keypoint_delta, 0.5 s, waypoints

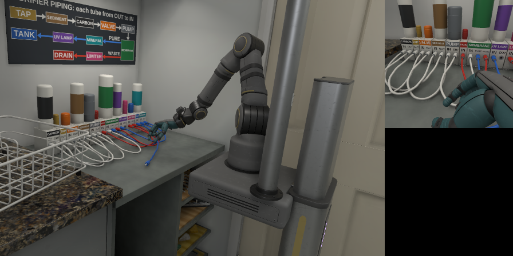R -126 362 1144, -45 71 -54, -77 1 64, 11, tips 13 22 104, 13 56 105, 5 36 62. Base. Camera 447, 2 26 97, 100 -9 0

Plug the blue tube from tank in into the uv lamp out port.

R465505507580500478559500454t500500500i500500500m500500500 B500500500
